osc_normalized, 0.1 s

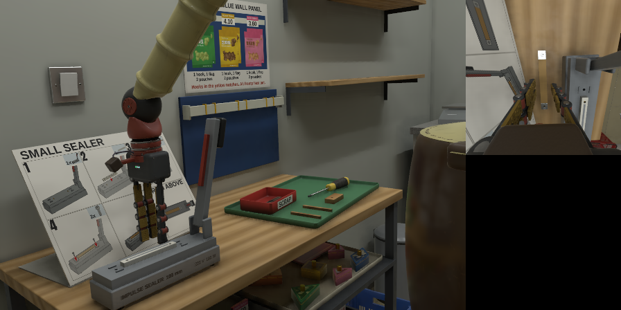R 585 420 63, -1 -1 -100, -93 -37 1, 35. Camera -318 636 380, 90 -41 -17, -42 -90 -5

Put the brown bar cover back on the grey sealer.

[0.000, -0.001, -0.035, 0.000, 0.000, 0.000, 0.47]
